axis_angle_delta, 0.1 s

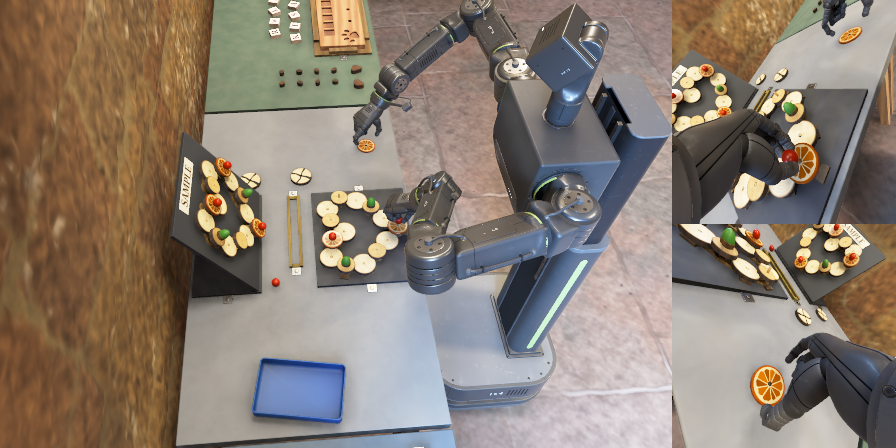R 405 -365 32, 0 0 -100, 86 51 0, 41, tips 13 1 102, 13 74 99, 5 36 63, -8 34 55, -18 33 50. L 359 -28 72, 0 0 -100, -87 49 0, 12, tips 12 -24 104, 20 -49 105, 4 -49 105, -9 -36 47, -18 -35 43. Base. Camera 598 868 1259, -5 -60 -80, -100 7 1

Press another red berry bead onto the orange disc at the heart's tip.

right position: 0.0 0.0 -0.3; gripper: 3.0; thumb: 0.0 0.8 -1.0; index: 0.0 -0.5 -0.8; middle: 0.0 0.0 0.0; ring: 0.0 0.0 0.0; little: 0.0 0.0 -0.1
left position: 0.1 -0.1 -0.5; gripper: 0.0; thumb: 0.2 -1.7 -0.6; index: -0.1 0.7 -0.2; middle: 0.0 1.0 -0.5; ring: 0.0 0.0 0.0; little: 0.1 0.1 0.1
